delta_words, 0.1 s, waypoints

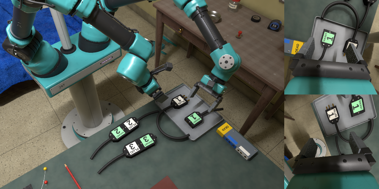R 64 674 585, 52 82 23, 40 0 -92, 94. L 246 715 555, -47 78 -41, -67 -1 74, 90. Camera 1621, 0 77 64, 100 0 0

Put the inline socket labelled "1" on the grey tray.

R down 1 away 1 L right 8 up 17 away 13 tipaway 1 ccw 4 tipright 1 close 1
